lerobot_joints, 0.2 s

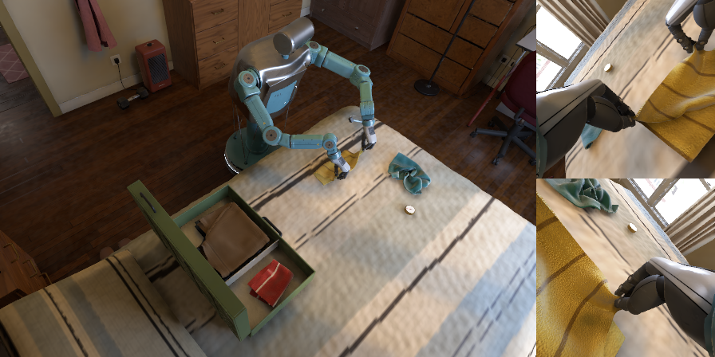R joints 78 10 -52 67 30 -71 31, 721 -75 55, -2 -1 -100, 98 19 -2, 0, tips 15 34 125, 23 48 125, 5 48 126. L joints 98 30 -81 80 59 -66 41, 696 141 105, -7 1 -100, -98 21 7, 0, tips 14 -40 125, 21 -51 126, 4 -43 123. Torso joints 115. Base. Camera 1229 -1147 1409, -42 45 -79, 66 75 7
{"right_j1.pos": 77.7, "right_j2.pos": 10.5, "right_j3.pos": -52.1, "right_j4.pos": 66.7, "right_j5.pos": 30.4, "right_j6.pos": -71.3, "right_j7.pos": 31.2, "right_grip.pos": 0, "right_thumb_x.pos": 15.0, "right_thumb_y.pos": 34.4, "right_thumb_z.pos": 124.9, "right_index_x.pos": 23.5, "right_index_y.pos": 48.5, "right_index_z.pos": 125.1, "right_middle_x.pos": 4.9, "right_middle_y.pos": 48.5, "right_middle_z.pos": 125.7, "left_j1.pos": 97.9, "left_j2.pos": 30.1, "left_j3.pos": -81.0, "left_j4.pos": 80.1, "left_j5.pos": 59.1, "left_j6.pos": -65.7, "left_j7.pos": 41.4, "left_grip.pos": 0, "left_thumb_x.pos": 14.3, "left_thumb_y.pos": -40.0, "left_thumb_z.pos": 124.8, "left_index_x.pos": 21.1, "left_index_y.pos": -50.6, "left_index_z.pos": 125.7, "left_middle_x.pos": 4.3, "left_middle_y.pos": -43.0, "left_middle_z.pos": 123.1, "t1.pos": 114.9, "forward.pos": 0.0, "left.pos": 0.0, "turn_left.pos": 0.0}

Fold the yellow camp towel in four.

{"right_j1.pos": 77.8, "right_j2.pos": 10.8, "right_j3.pos": -51.9, "right_j4.pos": 67.4, "right_j5.pos": 30.7, "right_j6.pos": -72.0, "right_j7.pos": 31.1, "right_grip.pos": 0, "right_thumb_x.pos": 16.9, "right_thumb_y.pos": 56.3, "right_thumb_z.pos": 116.9, "right_index_x.pos": 19.4, "right_index_y.pos": 35.6, "right_index_z.pos": 119.0, "right_middle_x.pos": 4.9, "right_middle_y.pos": 41.9, "right_middle_z.pos": 122.0, "left_j1.pos": 97.9, "left_j2.pos": 30.1, "left_j3.pos": -81.0, "left_j4.pos": 80.2, "left_j5.pos": 59.0, "left_j6.pos": -65.8, "left_j7.pos": 41.6, "left_grip.pos": 0, "left_thumb_x.pos": 17.3, "left_thumb_y.pos": -60.8, "left_thumb_z.pos": 116.4, "left_index_x.pos": 19.6, "left_index_y.pos": -36.3, "left_index_z.pos": 119.3, "left_middle_x.pos": 4.6, "left_middle_y.pos": -40.7, "left_middle_z.pos": 121.7, "t1.pos": 114.9, "forward.pos": 0.0, "left.pos": -0.1, "turn_left.pos": 0.0}
